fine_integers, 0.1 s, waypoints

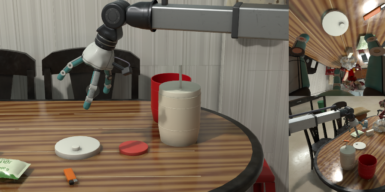R 332 877 200, 13 40 -91, -68 70 21, 142, tips 0 -82 147, 71 41 147, -71 41 147. Camera -987 718 630, 95 -1 -32, -1 -100 0
33248,87724,20005,-10095,26412,4886,14210,0,-8184,14667,7069,4081,14674,-7072,4083,14673

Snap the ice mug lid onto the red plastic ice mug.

33267,87688,13252,-10036,26274,5075,14210,0,-8180,14669,7067,4080,14675,-7067,4080,14675
